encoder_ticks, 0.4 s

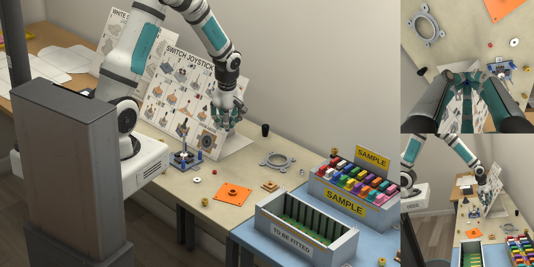R joints 6 27 116 9 29 -115, 561 -29 957, 14 6 -99, -21 98 3, 8, tips 0 -12 146, 12 -4 146, 7 10 146, -7 9 146, -12 -4 146. Torso joints 746. Base. Camera -980 -1042 2034, 69 50 -52, 59 -81 0
2111,2359,3372,2148,2378,743,8,0,-12,146,12,-4,146,7,10,146,-7,9,146,-12,-4,146,746,0,0,2048

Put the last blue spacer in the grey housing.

1999,2250,3516,2140,2338,812,0,0,-2,141,-1,0,138,-1,-1,138,1,-2,138,0,0,138,746,0,0,2048
